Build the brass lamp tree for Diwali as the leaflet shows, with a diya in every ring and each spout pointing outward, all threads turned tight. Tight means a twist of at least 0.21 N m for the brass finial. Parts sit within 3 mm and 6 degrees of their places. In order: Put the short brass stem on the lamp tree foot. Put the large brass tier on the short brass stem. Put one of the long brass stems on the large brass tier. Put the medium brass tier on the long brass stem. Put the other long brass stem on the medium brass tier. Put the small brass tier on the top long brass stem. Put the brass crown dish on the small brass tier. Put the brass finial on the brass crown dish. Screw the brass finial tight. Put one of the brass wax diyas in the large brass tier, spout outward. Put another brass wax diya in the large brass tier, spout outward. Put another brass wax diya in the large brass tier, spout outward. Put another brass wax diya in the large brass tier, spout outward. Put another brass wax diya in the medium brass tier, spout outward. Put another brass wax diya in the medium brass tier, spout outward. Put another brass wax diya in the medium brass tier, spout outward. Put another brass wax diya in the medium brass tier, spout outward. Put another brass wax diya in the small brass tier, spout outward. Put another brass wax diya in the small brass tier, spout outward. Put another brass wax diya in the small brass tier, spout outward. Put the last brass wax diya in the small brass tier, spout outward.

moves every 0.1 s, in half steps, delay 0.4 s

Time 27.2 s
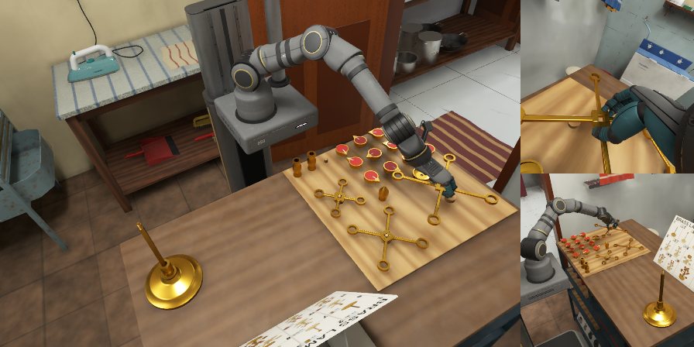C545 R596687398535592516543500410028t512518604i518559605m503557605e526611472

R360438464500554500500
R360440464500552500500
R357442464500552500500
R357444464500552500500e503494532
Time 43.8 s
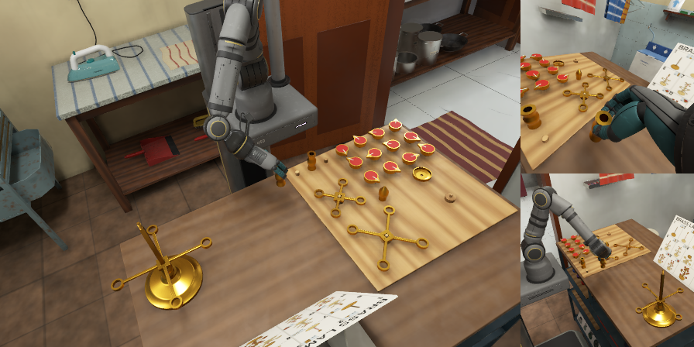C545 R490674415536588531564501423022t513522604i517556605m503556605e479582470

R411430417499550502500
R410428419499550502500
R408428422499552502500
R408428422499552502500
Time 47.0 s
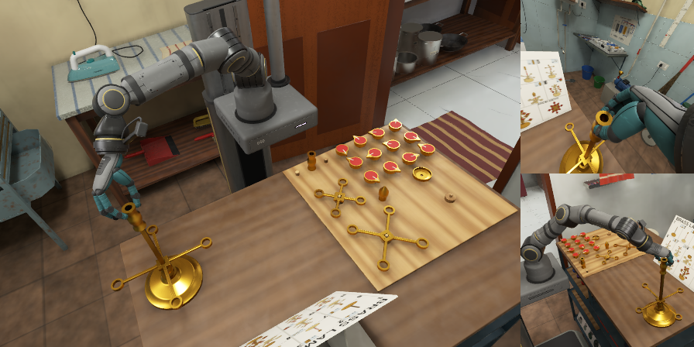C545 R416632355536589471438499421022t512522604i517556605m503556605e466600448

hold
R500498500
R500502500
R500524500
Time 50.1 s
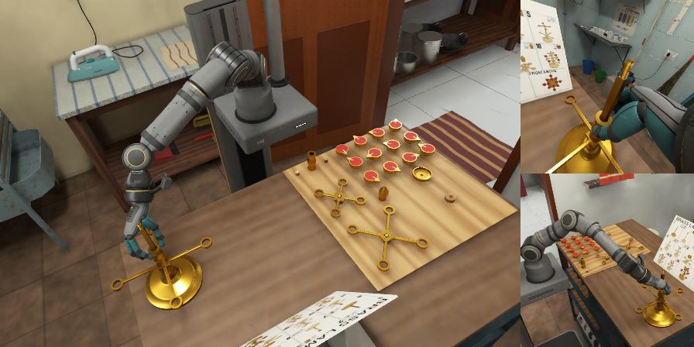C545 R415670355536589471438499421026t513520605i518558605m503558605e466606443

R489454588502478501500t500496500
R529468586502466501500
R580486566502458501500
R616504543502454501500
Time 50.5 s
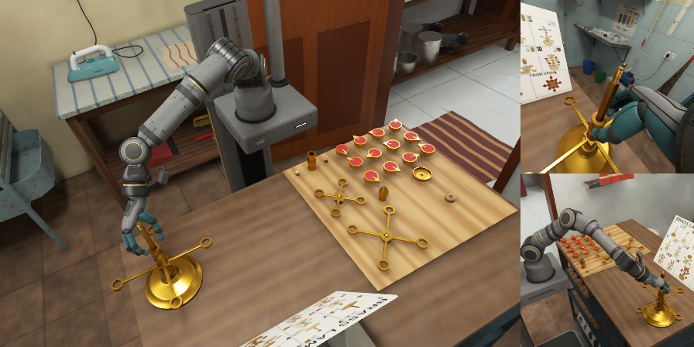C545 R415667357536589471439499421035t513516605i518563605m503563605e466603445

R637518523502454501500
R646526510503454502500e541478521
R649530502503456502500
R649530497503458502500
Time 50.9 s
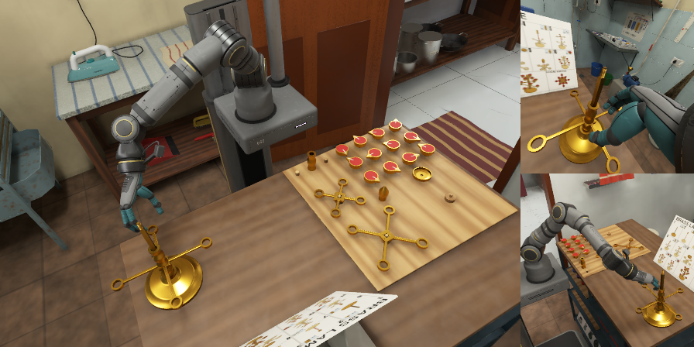C545 R416660371539589477451499413046t513510605i518568605m503568605e466595452

R646532494502458501500
R647532492502460501500
R647532492500460500500
R647532492499460502500
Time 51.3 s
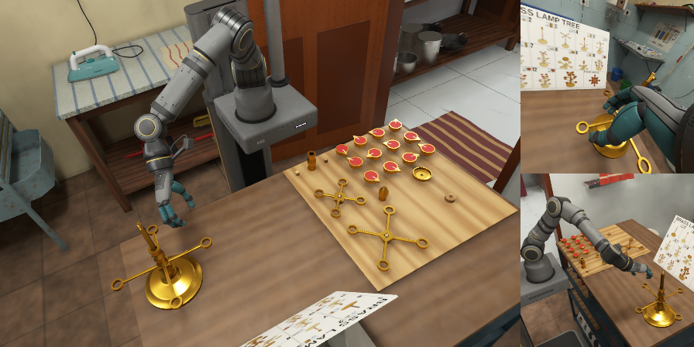C545 R437663374542590487473499404046t513510605i518568605m503568605e472591456

R647532492499460502500
R647534492501460503500
R647534492502462501500e541518484
R646534494502464501500e544522484
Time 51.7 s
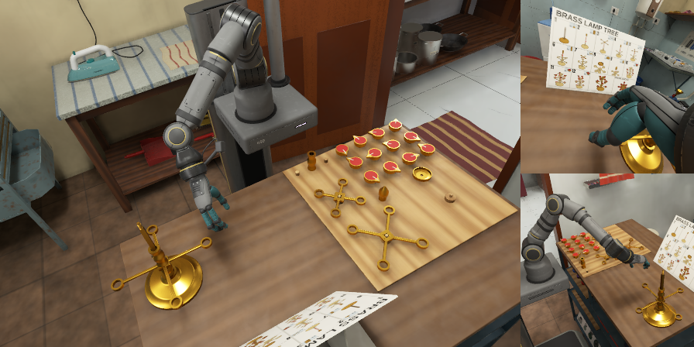C545 R457668373543590496492500400046t513510605i518568605m503568605e477590457

R646534494500466500500
R646534494499468502500
R646534494499470502500
R647536496499474502500
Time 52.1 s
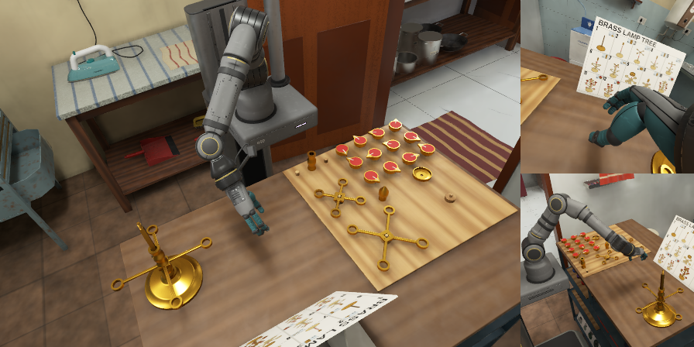C545 R482673372541591506515500401046t513510605i518568605m503568605e482591456

R646538498500478500500
R644538497498482499500
R644540497498486499500
R643542499e558544492
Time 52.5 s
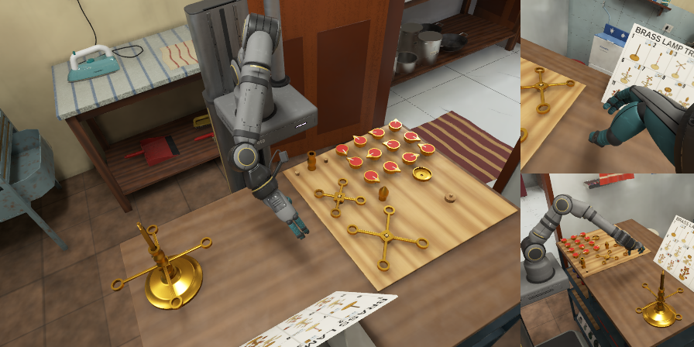C545 R505679371539591514533500406046t513510605i518568605m503568605e489595454

R641544500
R634546503
R609548502
R581548503
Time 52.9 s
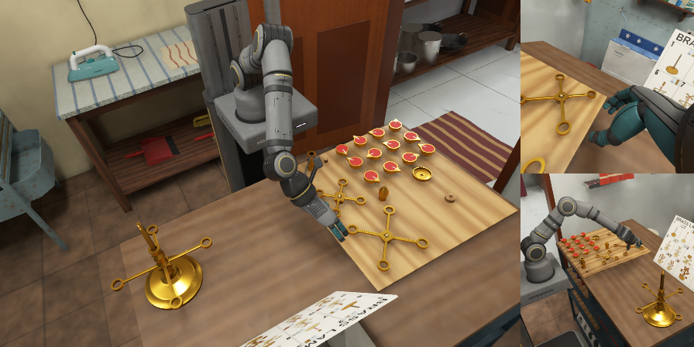C545 R527685371537591518543500410046t513510605i518568605m503568605e496601451

R548536500
hold
hold
hold
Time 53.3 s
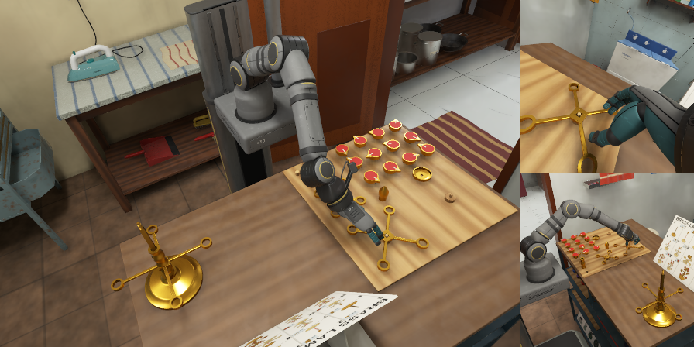C545 R548692371536591518545500411046t513510605i518568605m503568605e505609450

hold
hold
hold
R497498501
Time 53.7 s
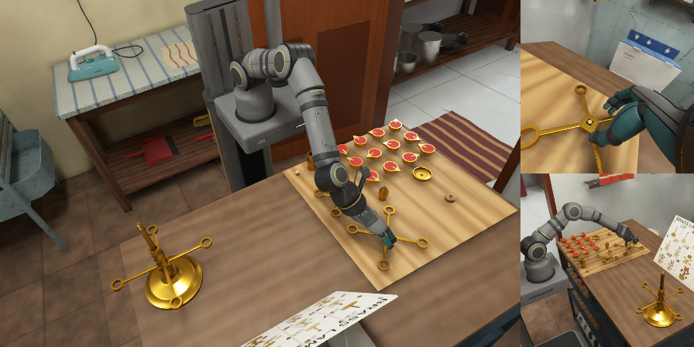C545 R554696371536591518544500410046t513510605i518568605m503568605e507613449

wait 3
R509510508
R520522514
R525534517
R523538513
R512528507
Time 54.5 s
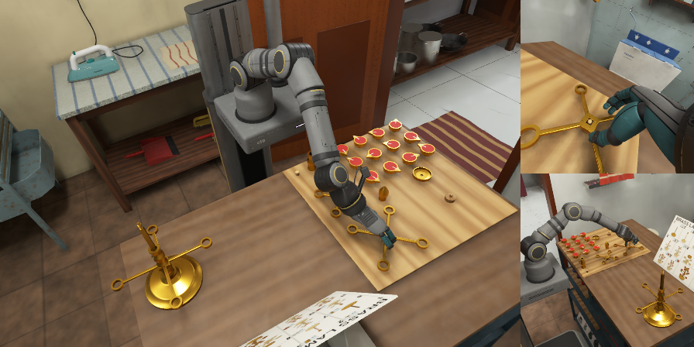C545 R554696371536591518544500410046t513510605i518568605m503568605e507612449

hold
hold
Rt500504500i500497500m500497500
Rt500506500i500495500m500495500
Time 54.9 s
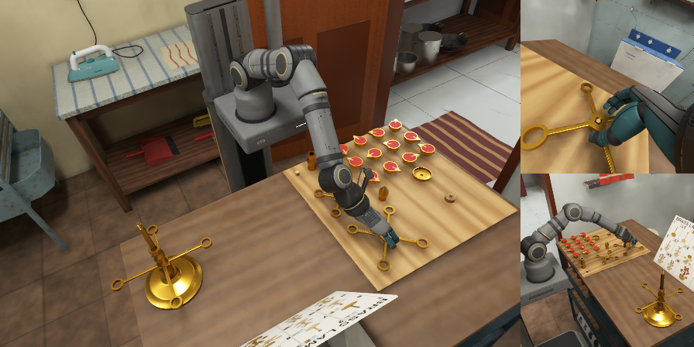C545 R557700373536591518544500410046t513510605i518568605m503568605e509614449

Rt500506500i500495500m500495500
Rt500505500i500495500m500495500
Rt500504500i500495500m500495500
Rt500505500i500495500m500495500
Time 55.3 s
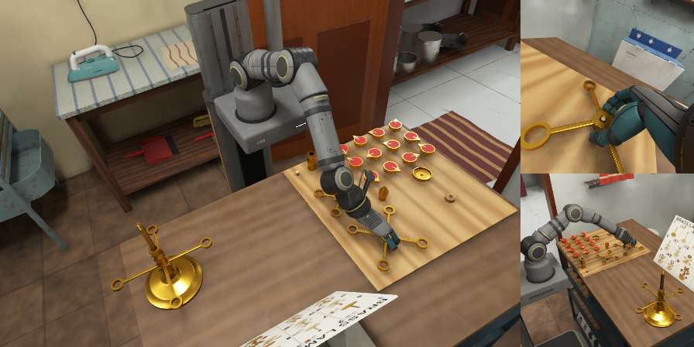C545 R558703374537591518544500410045t513511605i518568605m503568605e509615448

Rt500505500i500495500m500495500
Rt500505500i500499500m501500500
Rt500504499i500498499m500499499
R500500500t500509498i500494499m500497499
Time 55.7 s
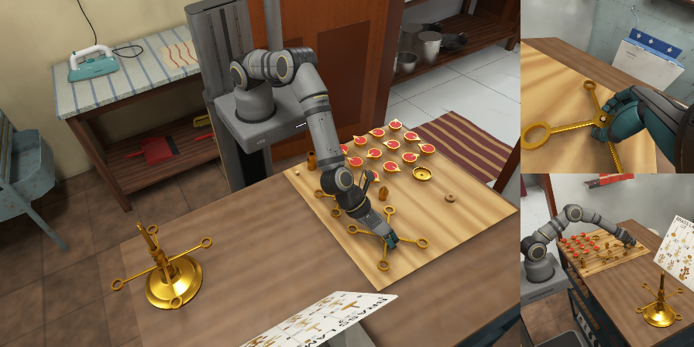C545 R558703374536591518544500410033t513517605i518562605m503562605e509615448

Rt501513496i500491498m500494498
Ri500491498
Rt501514496i500490497m500494498
hold
Ri499491498
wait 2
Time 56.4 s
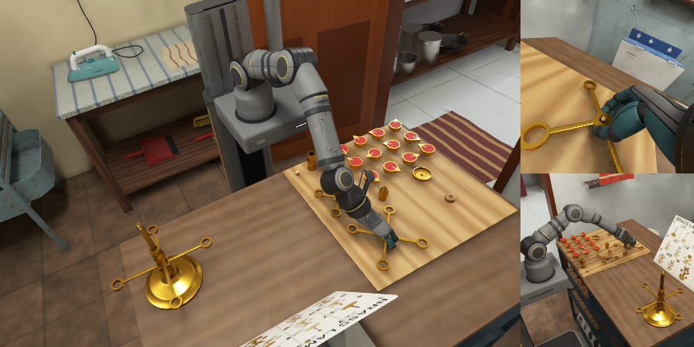C545 R558703374536591518544500410026t513520604i518558605m503559605e509615448

R498494499
R498490499
R498482499
R497474501
R499464502
R495456501
R475448500500504500500
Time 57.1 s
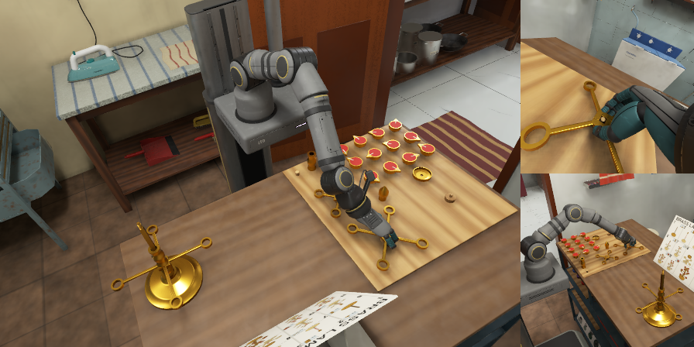C545 R558702374536591518544500410025t513520604i517558605m503558605e509615449

R445442499500506500500
R409438499500512500500e471442523
R380438496500518500500
R362436495502526501500
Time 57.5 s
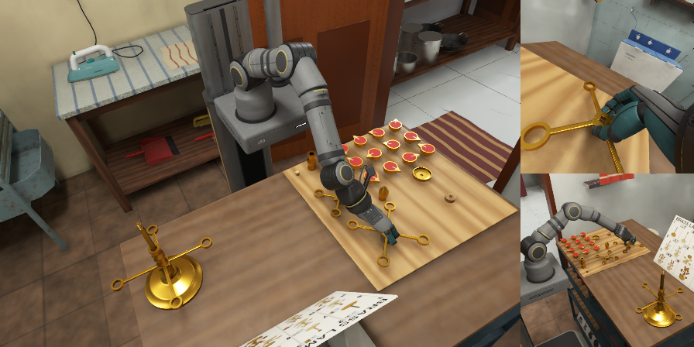C545 R558697374536591518544500410025t513520604i517558605m503558605e509612450

R357432492502532501500
R354428490502538501500
R357426488500542500500
R356426487500546500500
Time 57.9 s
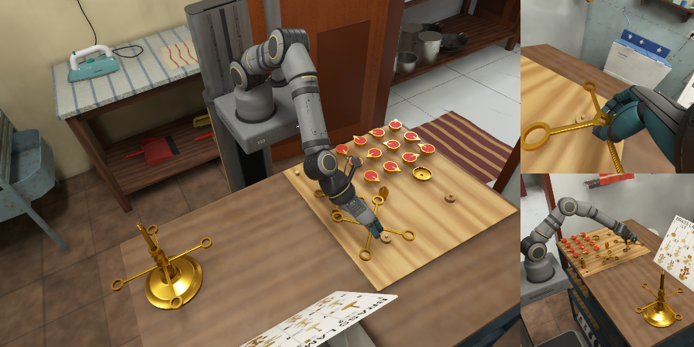C545 R547689373537591516540499408025t513520604i517558605m503558605e505604453

R358424486500548500500
R359424484500552500500
R360422483500552500500
R360422483500554500500e486476533
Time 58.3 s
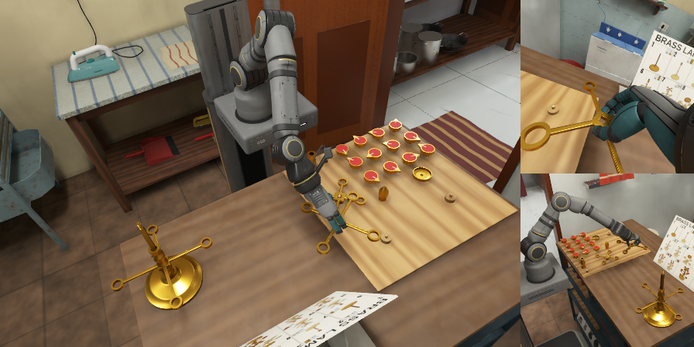C545 R523678372540591508519500402025t513520604i517558605m503558605e497595458

R361422481502554501500
R363420482502554501500
R364420480500554500500
R364420480500554500500
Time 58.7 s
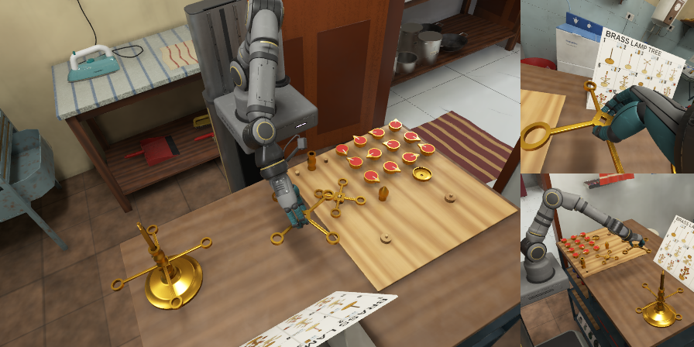C545 R504668369541591498496500400025t513520604i517558605m503558605e492588464

R364420480500554500500
R365420478500554500500
R364420476499554502500
R363426475499554502500e510530455
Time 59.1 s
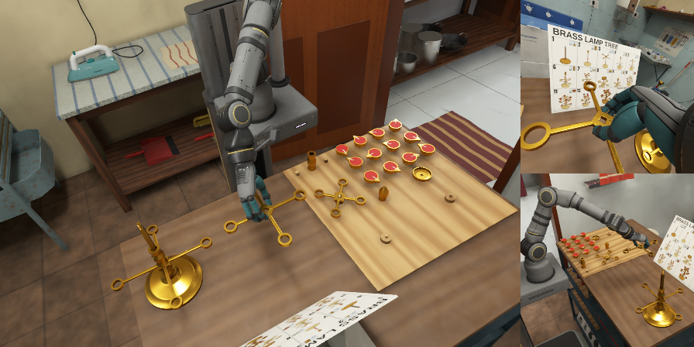C545 R480654366538591486465500407025t513520604i517558605m503558605e490585468

R361434474499552502500
R355452475500550500500
R353470476500546500500
R349490478500544500500
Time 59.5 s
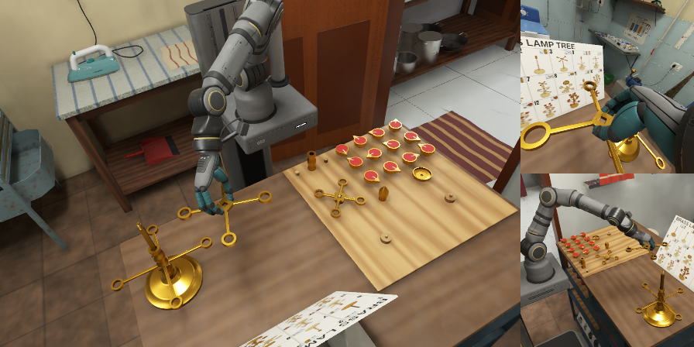C545 R462644363534591477442501418025t513520604i517558605m503558605e491587466

R355506480499540502500
R375522484499532502500
R404532487499524502500
R441528494
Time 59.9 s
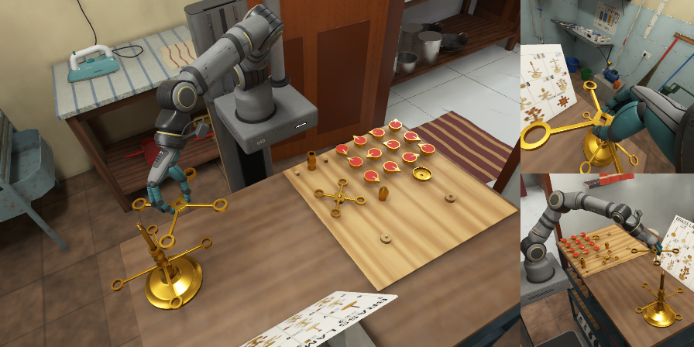C545 R437635358525591468421501439025t513520604i517558605m503558605e489592457

R471518498
hold
hold
hold
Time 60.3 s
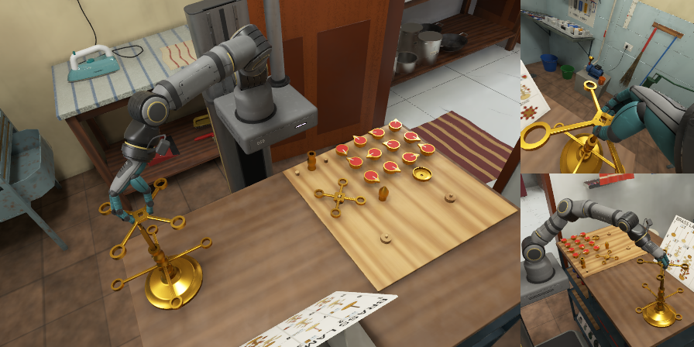C545 R419637356520591465412500452025t513520604i517558605m503558605e481600448

R500498500
R500498500
R500502500497500501500
R500510500496500500500
R502520501
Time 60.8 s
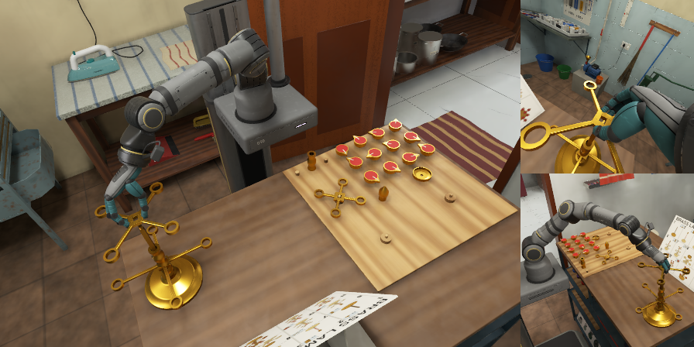C545 R415640355518591464411500455025t513520604i517558605m503558605e480601447

R502528501
R502534501e507508495
R500536500e507510492
R500538500
R500534500
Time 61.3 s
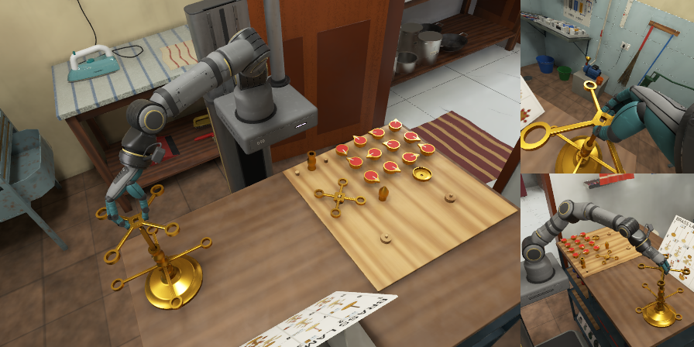C545 R415641355518591462411499455025t513520604i517558605m503558605e480601447

R499526502
hold
hold
hold
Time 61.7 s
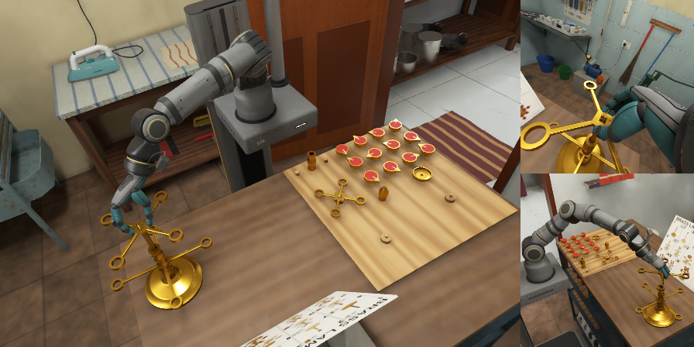C545 R416648355518591462411499455025t513520604i517558605m503558605e481602446

hold
hold
hold
R502498501
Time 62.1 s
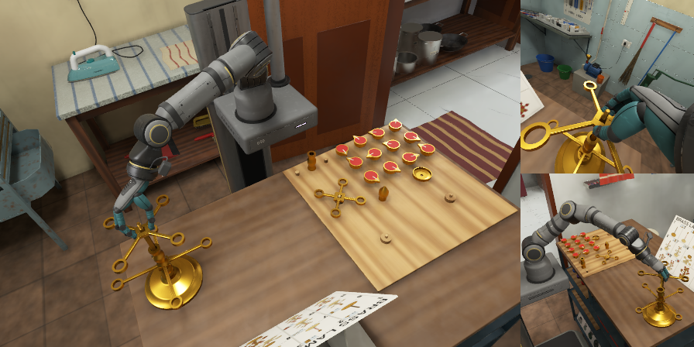C545 R415650355518591462411499455025t513520604i517558605m503558605e481602446

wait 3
R502520501500498500500
R502544501
R502566501
R502574501
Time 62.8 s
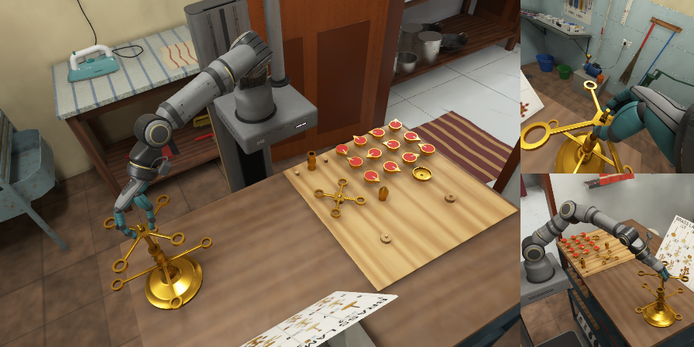C545 R416650355518591462411499455025t513521604i517558605m503558605e481602446

R502564501
R502550501
R502538501
R502528501
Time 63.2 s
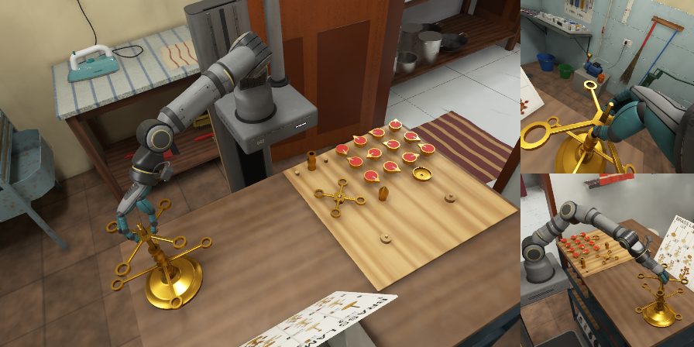C545 R416655355519591462411499454025t513521604i517558605m503558605e481603445

R502518501i500490497m500495499
hold
hold
hold
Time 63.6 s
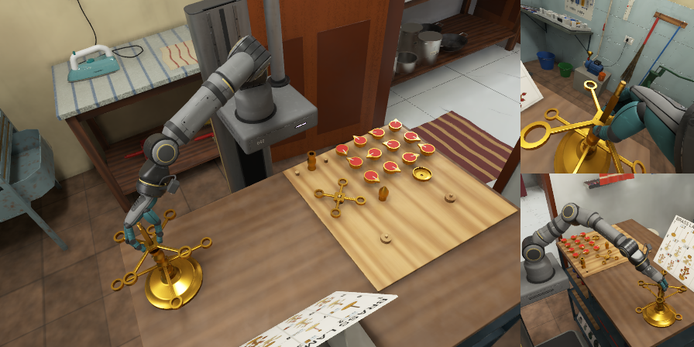C545 R416665355519591462411499454025t513521604i517558605m503558605e480605444

Rt501510498i500492498m500496499
R501498498t500503500i500497500m500499500
Rt500499500i500501500m500501500
Rt500499500i500501500m500501500
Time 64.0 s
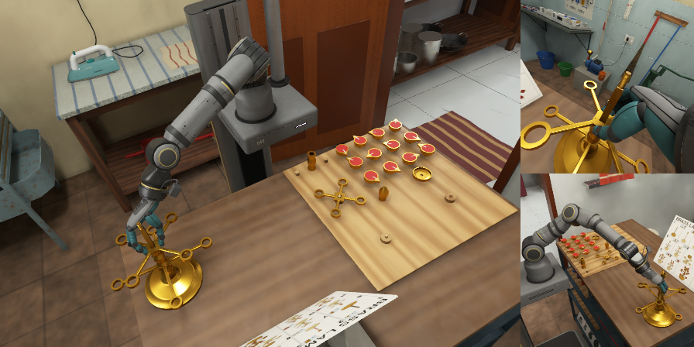C545 R416667355519591462411499454025t513521604i517558605m503559605e480605444

Rt500498500i500502500m500502500
R500494500500498500500t500501500i500499500m500499500
R501472498500496500500t500498500i500502500m500503500
R502446497500490500500t500497500i500503500m500504500
R504414493498478499500
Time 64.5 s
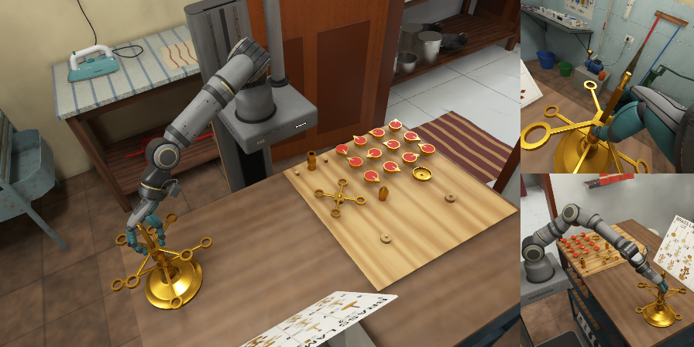C545 R416667355519591462411499454029t512519605i517560605m503560606e480605443

R503390490498466499500t500497500e470472520
R507374488498456499500e457472519
R511370488498450499500m501500500
R523388499500448500500
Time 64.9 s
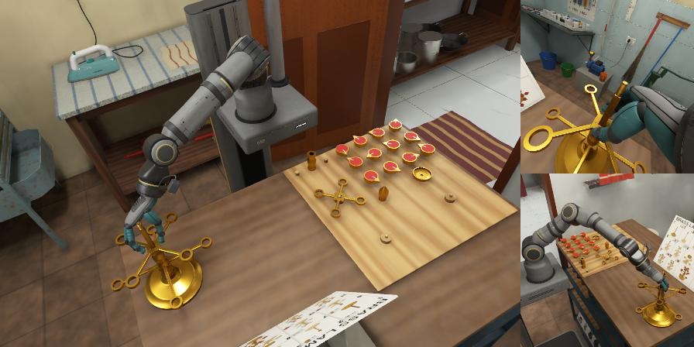C545 R416662355520591463413499452034t512517605i517563605m503563606e480604444

R533410512498446499500
R547442527498446499500
R558466540499446497500
R566490549499446497500
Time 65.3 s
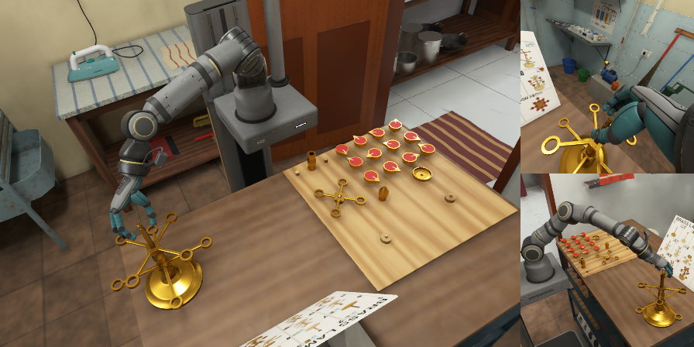C545 R418644353528590467425499433037t512515605i517564605m503565606e474600447

R576506557499446497500
R581522564501446498500
R586534567501446498500
R589544574501444498500
